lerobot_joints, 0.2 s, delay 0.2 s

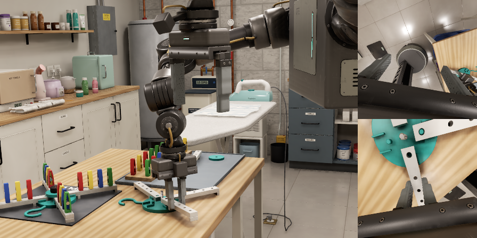R joints 78 10 -109 96 -66 -12 56, 443 -65 37, -3 6 -100, -88 -48 0, 21. L joints 137 48 -120 136 -73 25 -149, 384 312 355, 0 0 -100, 60 -80 0, 110. Torso joints 839. Base. Camera 400 1124 469, 2 -98 -17, -100 -2 -3
{"right_j1.pos": 78.1, "right_j2.pos": 10.4, "right_j3.pos": -109.4, "right_j4.pos": 95.7, "right_j5.pos": -66.4, "right_j6.pos": -11.7, "right_j7.pos": 55.7, "right_grip.pos": 19, "left_j1.pos": 136.5, "left_j2.pos": 47.9, "left_j3.pos": -120.1, "left_j4.pos": 135.9, "left_j5.pos": -72.8, "left_j6.pos": 25.3, "left_j7.pos": -149.5, "left_grip.pos": 100, "t1.pos": 838.6, "forward.pos": 0.0, "left.pos": 0.0, "turn_left.pos": 0.0}

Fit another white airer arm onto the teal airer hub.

{"right_j1.pos": 77.3, "right_j2.pos": 7.6, "right_j3.pos": -111.0, "right_j4.pos": 93.9, "right_j5.pos": -67.9, "right_j6.pos": -14.2, "right_j7.pos": 57.4, "right_grip.pos": 0, "left_j1.pos": 136.5, "left_j2.pos": 47.8, "left_j3.pos": -120.1, "left_j4.pos": 135.8, "left_j5.pos": -72.8, "left_j6.pos": 25.2, "left_j7.pos": -149.5, "left_grip.pos": 100, "t1.pos": 838.6, "forward.pos": 0.0, "left.pos": 0.0, "turn_left.pos": 0.0}
